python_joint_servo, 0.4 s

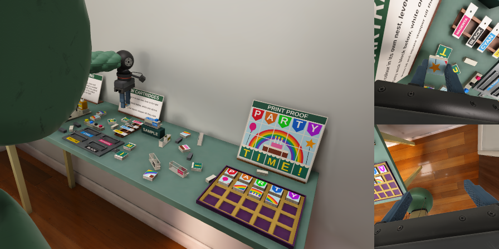R joints 119 69 -95 100 -76 109 -147, 697 -506 294, 0 0 -100, 0 -100 0, 110. L joints 106 61 -106 78 98 -90 -60, 856 596 83, 0 0 -100, -97 -25 0, 35. Torso joints 454. Base. Camera 56 -213 511, 79 45 -42, 52 -85 7
right.servo_j([2.073, 1.196, -1.659, 1.738, -1.320, 1.905, -2.564])
right.gripper.move(0.110)
left.servo_j([1.846, 1.060, -1.842, 1.357, 1.703, -1.563, -1.041])
left.gripper.move(0.035)
torso.move(0.454)
base.move(0.000, 0.000, 0.000)

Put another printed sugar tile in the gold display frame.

left.servo_j([1.876, 1.034, -1.816, 1.524, 1.726, -1.589, -1.074])
left.gripper.move(0.031)
